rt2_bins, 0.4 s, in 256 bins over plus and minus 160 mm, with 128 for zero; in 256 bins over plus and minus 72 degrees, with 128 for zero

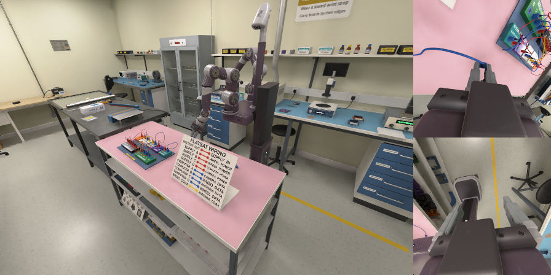R 309 -274 311, 0 0 -100, 0 -100 0, 94. L 215 459 155, 37 30 -88, 85 27 45, 14. Base. Camera -634 1268 773, 58 -66 -47, -76 -64 -3

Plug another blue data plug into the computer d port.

0 128 128 128 128 128 128 0 163 182 129 155 160 112 254 128 128 128
